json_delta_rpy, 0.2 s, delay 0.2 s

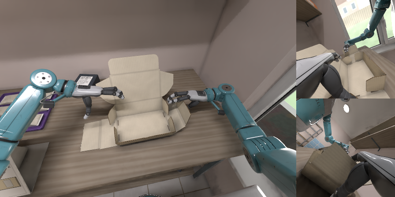R 486 -228 89, 9 71 -70, 9 69 72, 96, tips 15 -12 123, 21 106 124, 4 106 125. L 487 93 147, -27 -33 -90, -25 93 -27, 96, tips 16 36 105, 21 -130 107, 4 -130 109. Base. Head -11 48. Camera 147 -16 557, 66 -13 -74, -20 -98 0

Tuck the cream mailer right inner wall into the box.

{"left": {"position": {"x": 7.9, "y": 0.2, "z": -1.7}, "rotation": {"roll": 4.5, "pitch": -2.7, "yaw": -5.7}}}
